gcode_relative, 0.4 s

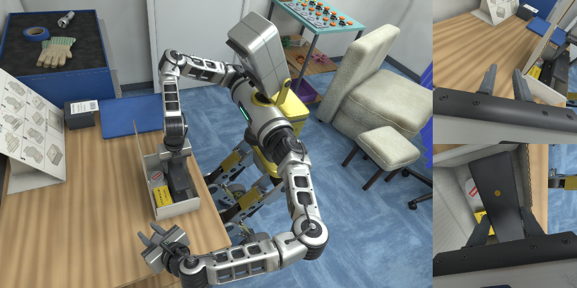R 395 57 108, 0 0 -100, -100 -2 0, 55. L 534 306 178, 37 -82 -44, -91 -42 3, 30. Base. Camera 535 647 902, -31 -61 -73, -93 35 10

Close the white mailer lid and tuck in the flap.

T1 G91 G1 X-0.3 Y-0.7 Z-61.1 A0.0 B0.0 C0.0 S45.1
T2 G91 G1 X0.0 Y0.0 Z0.0 A0.0 B0.0 C0.0 S30.3
